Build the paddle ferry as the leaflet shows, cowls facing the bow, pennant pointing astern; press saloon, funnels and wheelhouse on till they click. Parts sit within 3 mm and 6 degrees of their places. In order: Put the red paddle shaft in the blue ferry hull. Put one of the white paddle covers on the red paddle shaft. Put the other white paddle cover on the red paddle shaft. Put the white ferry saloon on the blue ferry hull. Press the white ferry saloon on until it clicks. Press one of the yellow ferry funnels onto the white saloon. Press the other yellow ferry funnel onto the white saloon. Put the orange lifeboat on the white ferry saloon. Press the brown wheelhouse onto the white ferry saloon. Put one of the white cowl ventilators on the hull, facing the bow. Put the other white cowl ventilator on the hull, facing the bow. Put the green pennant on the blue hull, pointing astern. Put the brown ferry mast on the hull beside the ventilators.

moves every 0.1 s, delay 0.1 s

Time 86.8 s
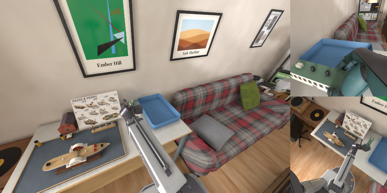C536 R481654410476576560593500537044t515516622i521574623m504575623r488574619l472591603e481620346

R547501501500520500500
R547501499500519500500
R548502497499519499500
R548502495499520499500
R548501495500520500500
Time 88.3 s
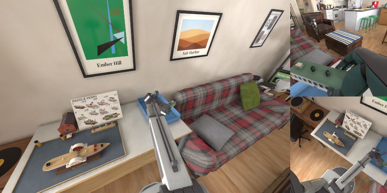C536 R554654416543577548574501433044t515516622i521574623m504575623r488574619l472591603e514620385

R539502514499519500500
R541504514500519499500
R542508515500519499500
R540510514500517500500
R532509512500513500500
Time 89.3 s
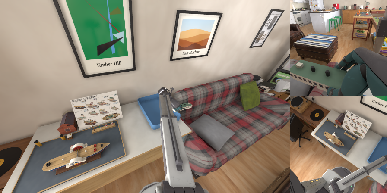C536 R582659425559577525539500408044t515516622i521574623m504574622r488574619l472591603e538625412

hold
hold
R499500501
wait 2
R499500500
B500501500
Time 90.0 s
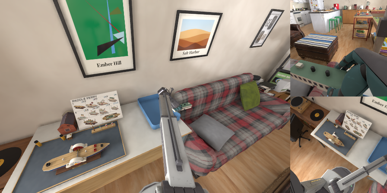C536 R582659425559577525540500408044t515516622i521574623m504574622r488574619l472591603e538625412

B500504500
B499509500
B498513500
B498517500
B498522500
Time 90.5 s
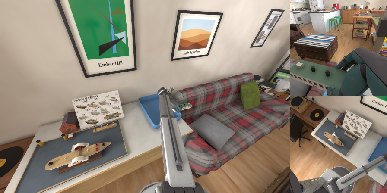C536 R579658422559577524538500408044t515516622i521574623m504574622r488574619l472591603e535624410

B497526500
B496530500
B496534500
B496538500
B496541500
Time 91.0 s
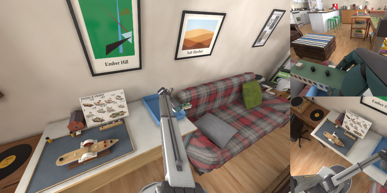C536 R579656425559577525539500408044t515516622i521574623m504574622r488574619l472591603e535621412

B495545500
B494548500
B494551500
B494554500
B494557500
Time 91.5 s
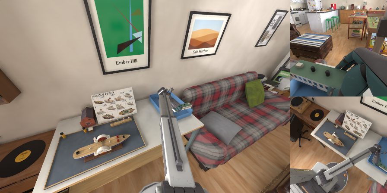C537 R578660423559577525540500408044t515516622i521574623m504574622r488574619l472591603e534626410

B493560500
B493562500
B493564500
B493565500
B493567499
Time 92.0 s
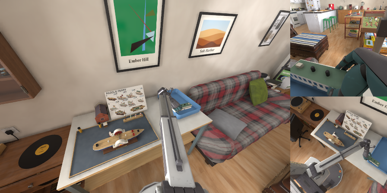C536 R574661421559577524538500408044t515516622i521574623m504574622r488574619l472591603e530627409

B492568499
B492569500
B492570500
B492570500
B492570500
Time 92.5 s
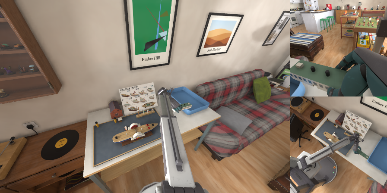C535 R576657424559577525540500408044t515516622i521574623m504574622r488574619l472591603e533622411

B492570500
B492570500
B492569500
B493568500
B493567500
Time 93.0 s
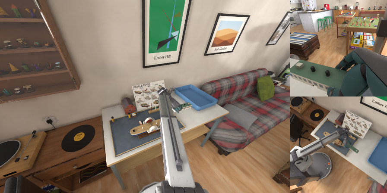C535 R576654430559577525539500408044t515516622i521574623m504574622r488574619l472591603e535620419

B493566500
B492564500
B493562500
B493559500
B494557500
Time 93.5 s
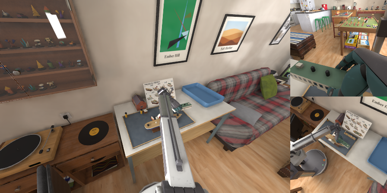C535 R576656423559577525539500408044t515516622i521574623m504574622r488574619l472591603e533622411

B494554500
B494551500
B495548500
B495545500
B495541500
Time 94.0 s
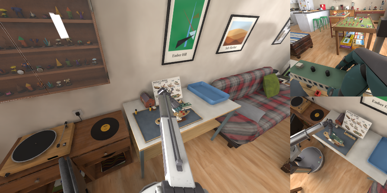C536 R579656424559577525538500408044t515516622i521574623m504574622r488574619l472591603e535622412

B496537500
B496534500
B497530500
B497526499
R501500501 B498521499
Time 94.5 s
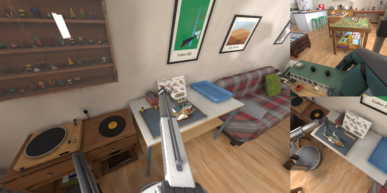C535 R587653424559577525540500408044t515516622i521574623m504574622r488574619l472591603e545619412

B498517500
B498513501
B499509500
hold
hold
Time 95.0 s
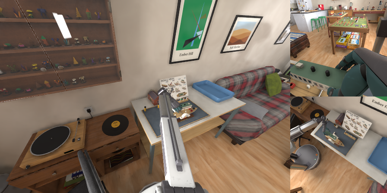C536 R578657420559577524538500408044t515516622i521574623m504574622r488574619l472591603e534623408

hold
hold
hold
R502504502500499500500
R504509504
R504519504500499500500
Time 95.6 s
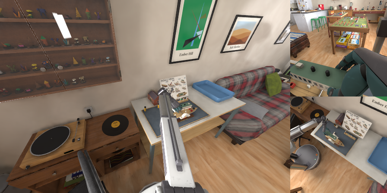C536 R579659420559577525539500408044t515516622i521574623m504574622r488574619l472591603e535625408

R503528503500499500500
R502527502500499500500
R500520501
R499510500
R499503500
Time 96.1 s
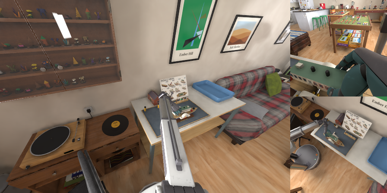C536 R580670421559577526540500408044t515516622i521574623m504574622r488574619l472591603e536634408

hold
hold
R500501500500500499500
R500503500501499497500
R500505501501499497500
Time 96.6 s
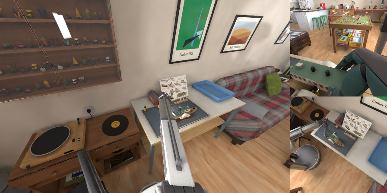C536 R580671421559576526540500409044t515516622i521574623m504574622r488574619l472591603e536635408

R500505501
R500505501500500499500
R500505500
R499506500
R500506500
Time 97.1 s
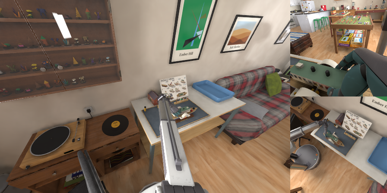C536 R580674421561574527541499409044t515516622i521574623m504574622r488574619l472591603e535639407

R500505500
R500505500
R499505501
R500505501
R500504500
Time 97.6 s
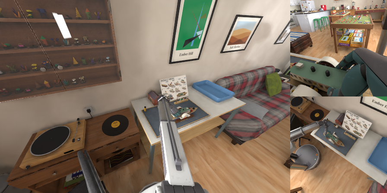C536 R580677422561574527541499409044t515516622i521574623m504574622r488574619l472591603e535641407

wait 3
R500501501t500507499i500495499m500498499r500499500
Rt500499500i500499500m500500501r501500500
Ri500501500m500501500r500501500l500501500
Rm500501500
Rt500499500i500501500m500501500r500502500l500502499
Ri500501500m500502500r500502500
Rt500495500i500505500m500505500r500505500l500504498
Rt499496500i500507500m500506500r500508500l500502499
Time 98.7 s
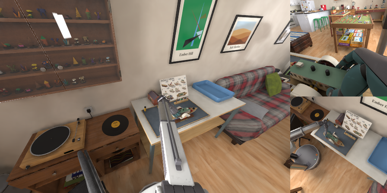C536 R580678422561574527541499409048t516513622i521577623m504577622r488576619l472593603e535642407

Rt499498500m500505500
Rt499501500l500499500
Rl500498501
Rt500502500
Rt500501500l501497501
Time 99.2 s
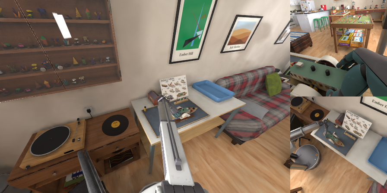C536 R580678421561574527541499409056t515511622i521583623m504582622r488584619l472594603e535642407

hold
Rl500498501
R500495500l500498501
R500485500l500497501
R500477501500500501500r500499500l500502499
R502474502499500502500t500505499i500497500m500499500l500501500
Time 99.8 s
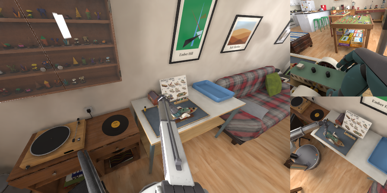C536 R580673421561575527541499409056t515512622i521583623m504582622r488584619l472589604e535637407

R505479503498500503500t500501500i500499500l500502499
R508489505497501506500t500503500i500497500m500497500r500497500l500497501
R510497506497501508500t500502500m500499500r500494500l500494502
R512500506497501509500t500499500i500499500r500499500l500501500
R512500506496501509500t500501500i500497500m500497500r500497500l500499500
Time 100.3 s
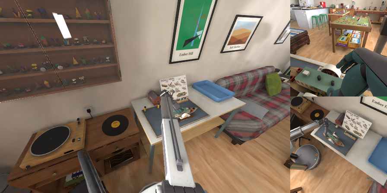C536 R584667423553582523540500408050t515515622i521580623m504580622r488579619l472587605e542628412

R511499506496501509500t500502500i500495500m500496500r500496500l500497501
R512499506496501509500t500506500m500496500l500492502
R512500506496501509500t500508500i500495500m500496500r500495500
R512500506496501509500t500508500i500495500m500496500r500495500l501493502
R511500506497501509500t500506500i500494500m500496500r500495500l501494501
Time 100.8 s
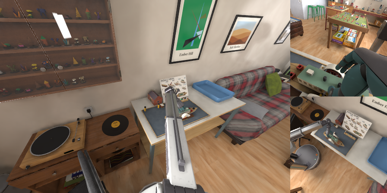C536 R589667426540590516538500408041t515520622i521575623m504576622r488575619l472582606e552625417

R510503505497501508500t500502500i500494500m500496500r500495500l500492501
R507507504498500506500t500503500m500496500r500496500l500491501
R504511503499500503500t500503500m500496500
R502512501499500501500t499500500m500499501
R501509501t500504499i500497500m500499500
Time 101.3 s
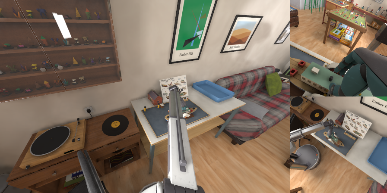C536 R593670428529595512537500407027t516527622i521567623m504569622r488568619l472570608e560626422

R500504501t500501500i500499500l500501500
R499501500t500502500i500499500m500499500l500499500
Ri500501500m500498500l500499500
Rl500499500
R500502501r499501500
R500505501
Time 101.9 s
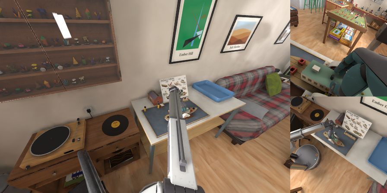C536 R593672428529595511538500407023t515528622i521567623m504567623r488567619l472569608e560627422

R500507501
R499510501
R499510501
R499510502r498502501
Rm500502501r498503502
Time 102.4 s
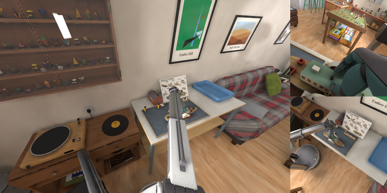C536 R593673428528595510538499407023t515528622i521567623m504566622r488565618l472569608e561628423

Rr498504503
hold
R500511502
R500513502m500502501r497505503
R499514502
R499514503r497507503
Rm499503501r496507503
Rr496508503
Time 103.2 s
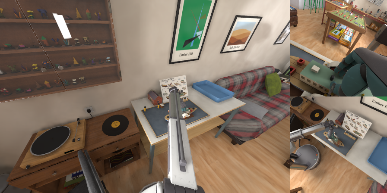C536 R593673428528596509538498407023t515528622i521567623m504566623r488565618l472569608e561628424

Rr496508503
R497510501r496509503
R494502500m500503501
R490494498r495509503
R488485496m501500500
R484480497502499498500m500498499r500501500
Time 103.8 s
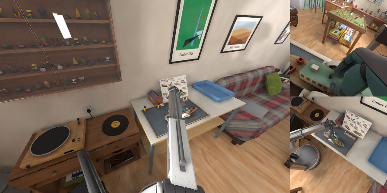C536 R591671427528595510538499407025t515528622i521567623m504569624r484573621l472569608e558624421

R478483501502496497500r503496499
R476489505502494497500r504495498
R480495506502495498500r502495498
R487498505501497498500t500499500r501497499
R495500502501498499500
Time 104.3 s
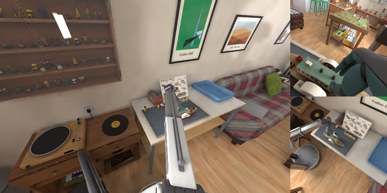C536 R581664428531594516544500410024t515529622i521567623m504568623r487568620l472569608e546620419

hold
hold
hold
R499500501t500499500i500502500m500499500
Rt499492502i499511501m500492497r500496498l500499500
Rt499478502i497522499m501482488r501483491l503489498
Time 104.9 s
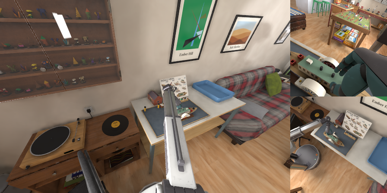C536 R580664428531594517546501411025t515527622i521568623m504567623r487567620l472569608e546620419

Rt500468501i496528497m502475477r502473478l507473487
Rt501474499i496521496m502481472r503473468l509467471
Rt501484498i497516496m501487479r502481470l506477471
Rt500491498m501494489r502491480l503491479
Rt500495499m500497493r501497492l502498491
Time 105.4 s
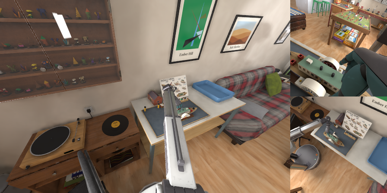C536 R580664428531594517545501411061t515494623i516600620m506539592r491534584l480534581e546620419

Rr500499497l502499496
R496502502500499499500t500501500i500499500r500499498l502499495
R488505506501496498500t500506501i500494502m500499498r500499497l502499495
R481507509502493497500t500501500i500499500m500499500r500500499
R479508510502492496500t500503500i500498501
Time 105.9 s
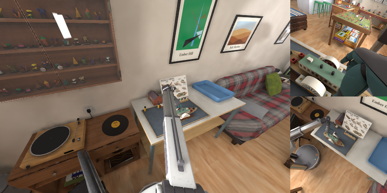C536 R577665430532593519549501413060t515493623i515600620m506536586r491531578l481532572e540623418

R478507511503491496500t500503499i500497501l501500500
R478506511503491496500
R479503510503491496500t500504500i500496501
R480500510503492496500t500505500i500496501
R481497509503492497500t500505500i500496501
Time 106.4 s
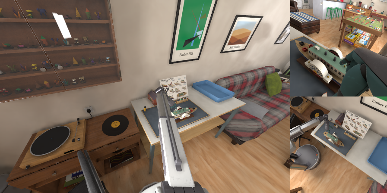C536 R566668436536589529562500422054t515497622i515596621m506536587r491532578l481532571e527626416

R482495509503491497500t500505500
R483494508503491497500t500505500i500496501
R484496508504492497500i500496501
R484499508504492497500t500504500i500495501
R485502508504491497500i499495501
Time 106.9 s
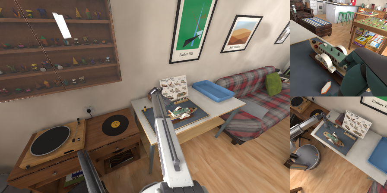C536 R556666441536585539573501432043t515504622i516590622m506536587r491532578l481532571e517626412

R484505508504491497500t499506500i499495501
R485507507504492497500i500496500
R484510508504492497500t500505500i500494500
R483512508504491497500t500506500i500494500
R482514509504491498500t500507500i499493500
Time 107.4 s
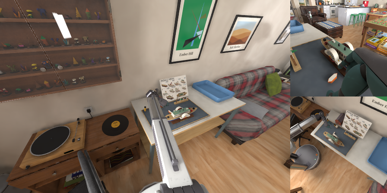C536 R548669445533579551583500445033t515511622i515582623m506536587r491532578l481532571e509633408

R480516510504491498500t500507500i500495500
R478519511504491498500t500499500i500494500m500500499r500499499l501500499
R477521511504492498500t500495500i500499500m500501500r500499500l501500500
R478520511504493498500t500498500i500496500
R482516509503494499500t501504500i500496500
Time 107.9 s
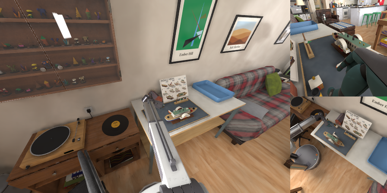C536 R536678451528574561591500458027t515514622i515575623m506536586r491531578l482532571e500643405

R488511506502495499500t501509500
Rt500502500i500499500r500500499
Rt500506499i500494500m500499498r500500497l501500498
Rt500501500i499500500m501500500r500500499l500501500
Rt500504500i500501500
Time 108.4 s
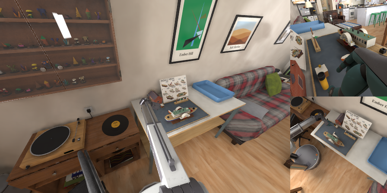C536 R532682454526572564593500463017t515521622i515569623m506536586r491531577l482532570e498647405

Rm500500501r500500501
Ri500501500
R501500501
hold
hold
Rl501500500
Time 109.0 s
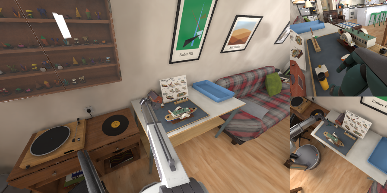C536 R532682454526572564593500463015t515523622i515571623m506536587r491531578l482532570e498646405

hold
R501501501
R503506505
R505511510
R506514514
R507516516
R507515516
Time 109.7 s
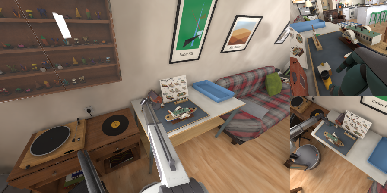C536 R535688459526572564593500463015t515523622i515571623m506536587r492531578l482532570e500651410

R506513515
R505510512
R504508508
R502504504
hold
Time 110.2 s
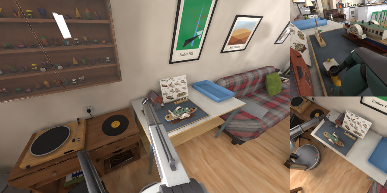C536 R537693464526572564593500463015t515523622i515571623m506536587r492531578l482532570e502656415

Rt500502500i500497500
Rt500505500i501493500
hold
Rt500505500i501494499
Rt499504500i500495499
Rt500504500i500497500
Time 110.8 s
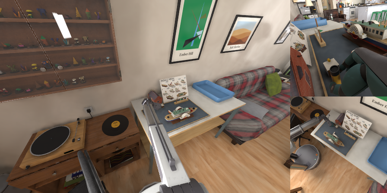C536 R537692464526572564593500463006t515529622i516563622m506536587r492531578l482532570e502656416

Rt500502499i499503500
Rt500506498i500498500m500499498r500500497l501500498
Rt501508497i501494499m500498496r500499496l501499496
Rt500506498i501492498m500498496r500499496l502499496
Rt501509498i502490498m500498496r500499496l502499496
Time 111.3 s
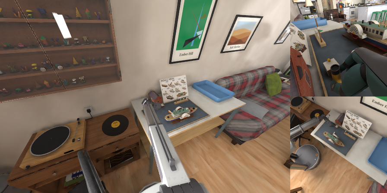C536 R537692464526572564593500463003t515531621i516563622m506535584r492531575l482532568e502656416

Ri501491498m500498496r500499496l502500496
Rm500498496r500499496l501499496
R500498501m501499496r500499496l501499496
R500490501m501499496r500499496l500499496
R501480499m500499496r500499496
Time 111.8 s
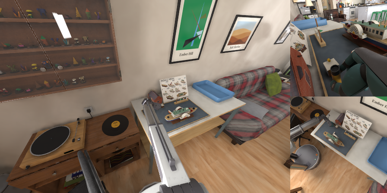C536 R537692465526572564593500463001t515531622i516563622m507532578r492529570l484530561e502654416

R506471495500499500500m500499496r500499496l500500498
R513465490500498500500m500499496r500500496l501501498
R522465483500497500500
R528466478500497500500m500500497r500500497l500501499
R531468475500496499500
